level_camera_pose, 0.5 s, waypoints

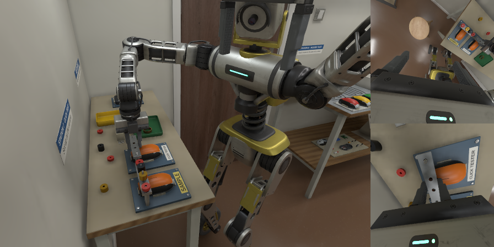R -181 480 657, 0 100 0, 94 0 33, 27. L 111 81 365, 0 100 0, -63 0 78, 110. Base. Camera 555, 1 51 86, 100 -1 0
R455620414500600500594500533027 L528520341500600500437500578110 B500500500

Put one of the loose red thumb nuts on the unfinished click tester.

R455619414500600500594500533040
